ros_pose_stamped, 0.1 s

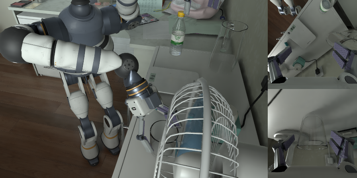R 590 19 864, 63 16 -76, -25 97 0, 106. L 336 352 1087, 0 0 -100, 0 100 0, 120. Camera 848 -236 1348, -65 39 -65, 52 86 0
right_pose: {position: {x: 0.5902, y: 0.0193, z: 0.8637}, orientation: {x: -0.119, y: 0.931, z: 0.043, w: 0.342}}
right_gripper: {position: 0.1064}
left_pose: {position: {x: 0.3359, y: 0.3520, z: 1.0866}, orientation: {x: 0.000, y: 1.000, z: 0.000, w: 0.000}}
left_gripper: {position: 0.1200}

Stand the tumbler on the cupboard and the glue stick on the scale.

right_pose: {position: {x: 0.5736, y: 0.0159, z: 0.8967}, orientation: {x: -0.120, y: 0.932, z: 0.043, w: 0.341}}
right_gripper: {position: 0.1094}
left_pose: {position: {x: 0.3357, y: 0.3520, z: 1.0867}, orientation: {x: 0.000, y: 1.000, z: 0.000, w: 0.000}}
